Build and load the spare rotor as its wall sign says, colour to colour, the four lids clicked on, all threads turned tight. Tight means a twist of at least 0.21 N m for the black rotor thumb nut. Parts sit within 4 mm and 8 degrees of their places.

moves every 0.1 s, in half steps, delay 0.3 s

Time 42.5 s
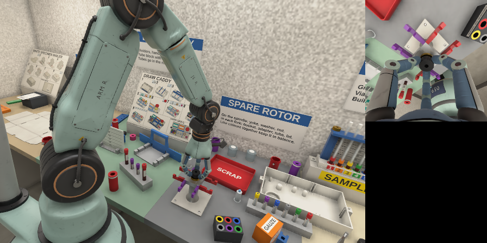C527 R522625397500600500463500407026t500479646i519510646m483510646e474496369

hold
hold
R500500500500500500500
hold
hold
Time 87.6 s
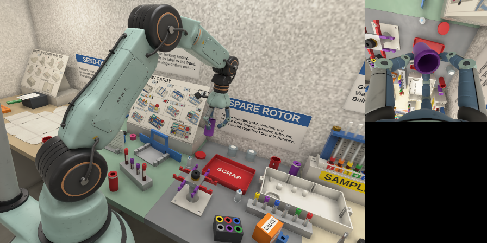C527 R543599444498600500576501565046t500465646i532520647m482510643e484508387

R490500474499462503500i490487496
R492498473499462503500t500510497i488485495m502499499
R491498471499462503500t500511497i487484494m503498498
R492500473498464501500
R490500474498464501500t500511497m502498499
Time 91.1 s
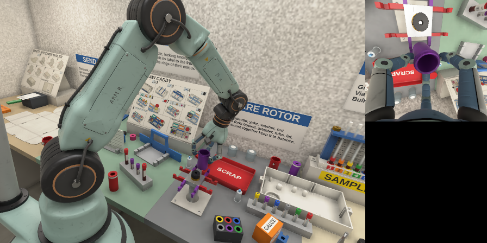C527 R532616414477597510449480584047t500464646i532520647m481511643e486503375

R501510502
R500510500
R500510500
R500510500
R500508500
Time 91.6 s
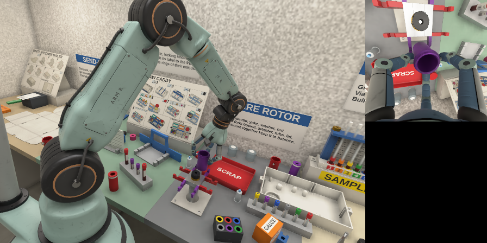C527 R532618414477597510449480584047t500464646i532520647m481511643e486503375

R500506500
hold
hold
hold
R500510500
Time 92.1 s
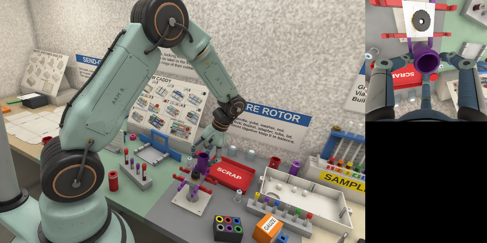C527 R532620414477597510449480584047t500464646i532520647m481511643e487504376

R500522500
R500534500
R500542500
R499542498
R499534498
R497536499t500508498i484489495
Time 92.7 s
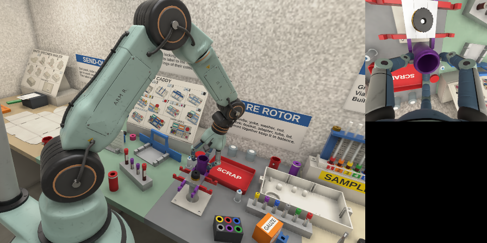C527 R532623414477597510449480584047t500464646i532520647m481511643e489506377

R496538502t500505500i486491497m501500500
R495536504t500499501i495495499
R493532508t500494503i506502501m499501500
R493532508507498506500t500491504i509504501m496502500
R493530508t500489504i509504500m495503500
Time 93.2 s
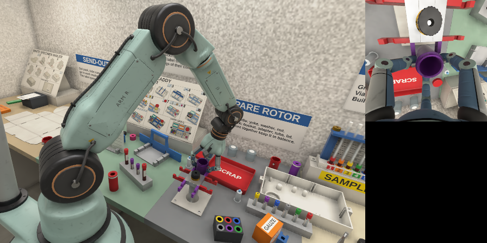C527 R532629413479598507449483584041t500472642i531521646m481511643e492508379

Rt500476506i514506500m481510503
Rt500471507i509504500m481511504
Rt500467507i503501500m484509503
Rt500465507m492505501
Rt500462506
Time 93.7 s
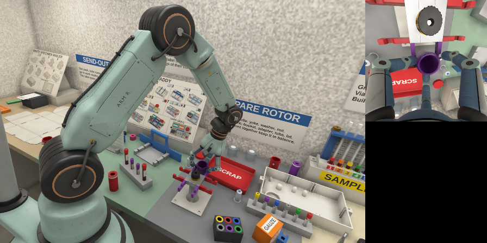C527 R532630413479598505449485585049t500472640i537523647m478513643e492509380

Rt500460505i499499500m498501500
Rt500459504
Rt500458503
Rt500457502
Rt500456501
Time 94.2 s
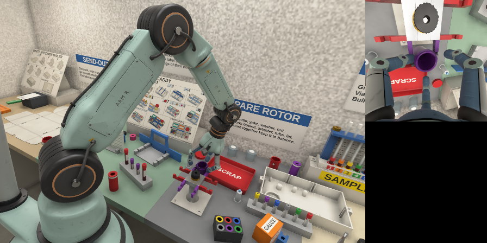C527 R532629415480598505449485585071t500466642i542525647m459524646e491508380

Rt500456501
Rt500455501
hold
Rt500455500
Rt500454500
hold
Rt500454500
hold
Rt500453499
hold
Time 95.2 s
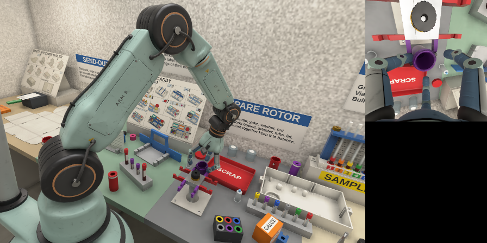C527 R531629415480598505449485585073t500463642i542525647m459524646e491508380

hold
Rt500453499
hold
hold
hold
Rt500453499
hold
hold
hold
Rt500452498
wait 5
R504526489t500451497i502501499m497502500
R504518489
R507512486i502501500
R509508485t500453497
R510506482
R511504482
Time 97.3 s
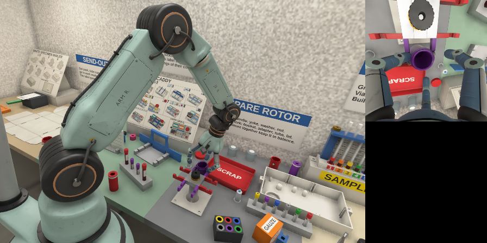C527 R531629416479598506449484584079t500459642i543525646m456525646e491508380

R507494490t500503501
R500486500t500528506
R498484501t500531505
R500484500
R500484500
